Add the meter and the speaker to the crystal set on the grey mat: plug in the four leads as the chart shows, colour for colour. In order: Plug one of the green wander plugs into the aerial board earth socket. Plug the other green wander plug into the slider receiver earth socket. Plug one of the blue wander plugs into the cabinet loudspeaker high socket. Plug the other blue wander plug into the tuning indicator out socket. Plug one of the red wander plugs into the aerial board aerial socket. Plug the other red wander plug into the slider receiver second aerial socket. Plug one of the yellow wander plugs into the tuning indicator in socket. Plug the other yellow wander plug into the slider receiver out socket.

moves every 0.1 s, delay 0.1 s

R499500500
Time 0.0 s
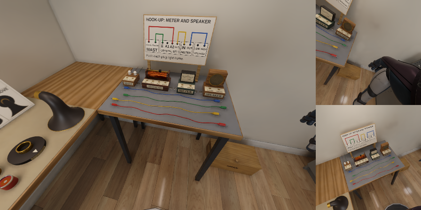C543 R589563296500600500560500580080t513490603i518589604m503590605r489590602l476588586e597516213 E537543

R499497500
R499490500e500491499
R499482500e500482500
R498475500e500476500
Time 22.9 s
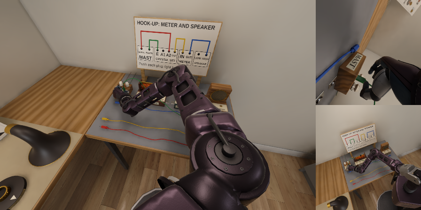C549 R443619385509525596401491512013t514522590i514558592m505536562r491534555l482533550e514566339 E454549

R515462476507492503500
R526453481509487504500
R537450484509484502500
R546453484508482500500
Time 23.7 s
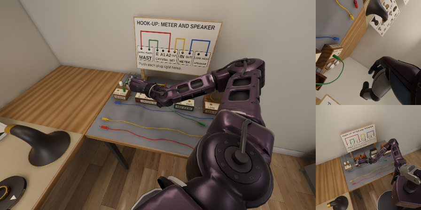C549 R470588370472513595404494472013t514522590i514557592m505536562r491534555l482533550e561554329 E454549

R560490479492487484500
R552493481491489485500
R546496484490491484500
R544500486487492482500
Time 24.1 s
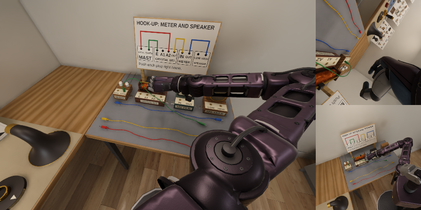C549 R495585361461533586411512455013t514522590i514557592m505536562r491534555l482533550e585542302 E454549

R545504486485492481500
R545508487483493480500
R543511488483493480500e487457492
R538513489482494480500e483466501
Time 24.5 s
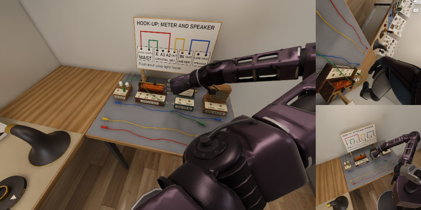C549 R511588356464556575420522445013t514522590i514557592m505536562r491534555l482533550e583524296 E454549

R535515490481495480500
R532517491481495481500
R530519492481495481500
R526521493481495481500
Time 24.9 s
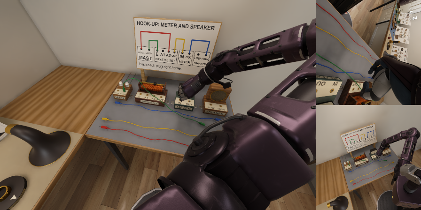C549 R525595351476580555431526432013t514522590i514557592m505536562r491534555l482533550e576512298 E454549

R524523493481495481500
R521525494481495482500
R519526495481495482500
R516530496480494483500
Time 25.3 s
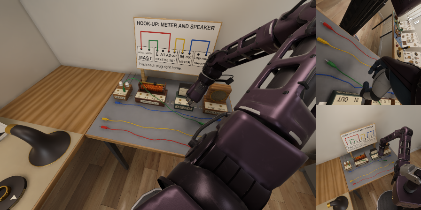C549 R536605348496595531443523421013t514522590i514557592m505536562r491534555l482533550e567511309 E454549

R514532496480494483500
R512534497481494484500e480536534
R511534497483494485500e482539530
R508527498487496489500
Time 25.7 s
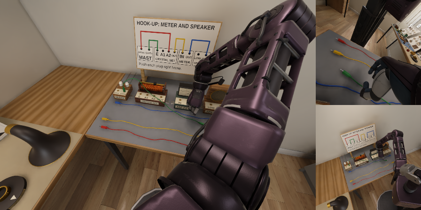C549 R543620345518598502456510411013t514522590i514557592m505536562r491534555l482533550e557526326 E454549

R505518497491498492500
R502509498496499496500
hold
R500500499
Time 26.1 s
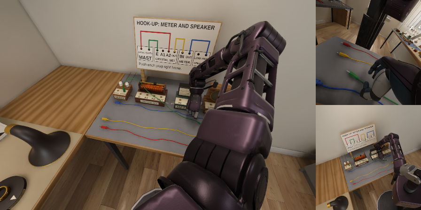C549 R545625345526596494458505409013t514522590i514557592m505536562r491534555l482533550e555533329 E454549

hold
R500499499500500500500
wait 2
R505505494500501500500
R511512489500502500500
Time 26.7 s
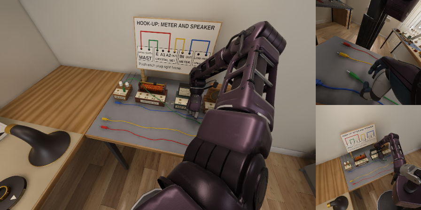C549 R545625345525597494458505409013t514522590i514557592m505536562r491534555l482533550e556533329 E454549

R515517485500502500500
R514518486500502500500
R509519490
R504518495
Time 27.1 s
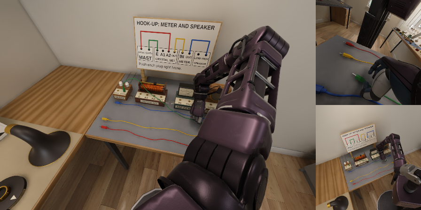C549 R550631340525597493456505411013t514522590i514557592m505536562r491534555l482533550e558535328 E454549

R501516498
R499512499
R499507499
R499504499
